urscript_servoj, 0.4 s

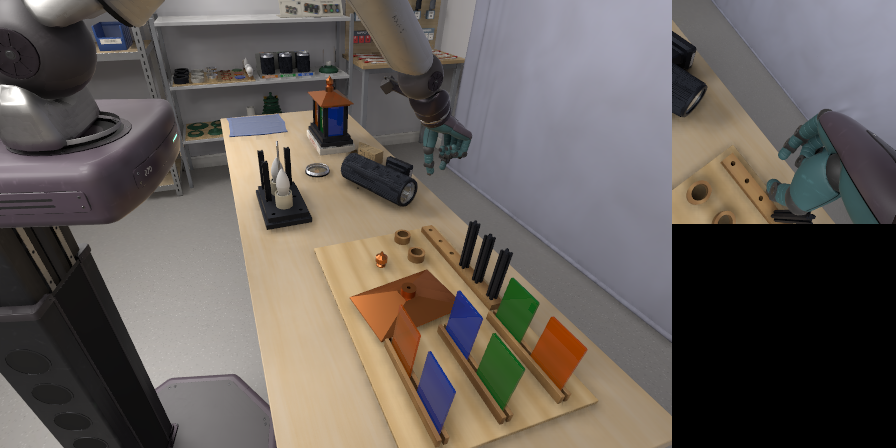R joints -6 59 18 82 -18 6 -5, 649 235 225, 0 0 -100, 84 55 0, 14, tips 15 26 124, 15 67 126, 7 43 74, -10 40 66, -21 39 60. Torso joints 841. Base. Camera 367 -487 578, 7 82 -56, 100 -8 1
servoj([-0.1070, 1.0244, 0.3101, 1.4226, -0.3137, 0.1096, -0.0904])
rq_move(217)
set_thumb([0.015, 0.026, 0.124])
set_index([0.015, 0.067, 0.126])
set_middle([0.007, 0.043, 0.074])
set_ring([-0.010, 0.040, 0.066])
set_little([-0.021, 0.039, 0.060])
set_torso([0.841])
set_base([0.000, 0.000, 0.0000])

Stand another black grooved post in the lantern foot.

servoj([-0.1125, 1.0974, 0.1085, 1.3168, -0.2079, 0.0858, 0.0608])
set_index([0.015, 0.066, 0.125])
